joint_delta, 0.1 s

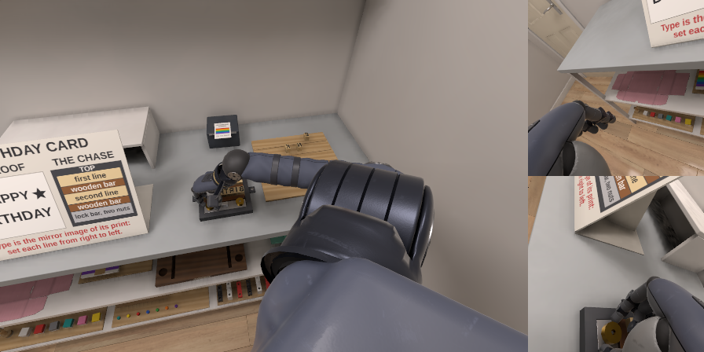R joints -11 53 -4 112 43 -54 12, 447 -366 34, -1 0 -100, 98 17 -1, 16, tips 14 25 124, 15 68 125, 7 43 71, -10 41 65, -21 38 58. L joints 57 46 -70 95 38 -62 54, 611 228 99, 0 0 -100, -100 0 0, 96, tips 15 12 123, 21 -106 124, 4 -106 125, -13 -107 122, -28 -104 102. Torso joints 795. Base. Head -60 48. Camera 89 -68 655, 33 -58 -75, -87 -50 0

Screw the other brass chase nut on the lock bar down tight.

R548591431428771575190501t500500500i500500500m500500501r500500500l500500501 B500500500 E500500
